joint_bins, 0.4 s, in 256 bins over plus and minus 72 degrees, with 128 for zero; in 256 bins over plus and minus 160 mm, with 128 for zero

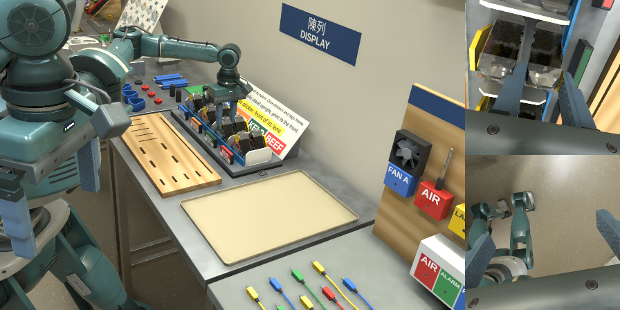R joints 166 57 -127 99 -49 115 -142, 324 -331 412, 0 0 -100, 0 -100 0, 110. L joints 86 109 -88 102 91 -88 -52, 262 586 97, 0 0 -100, -71 -70 0, 35. Torso joints 383. Base. Camera 591 -670 725, -20 84 -50, 96 27 7

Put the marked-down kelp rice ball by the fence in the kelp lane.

128 128 128 128 128 128 128 255 128 128 128 128 128 128 128 115 128 128 128 128
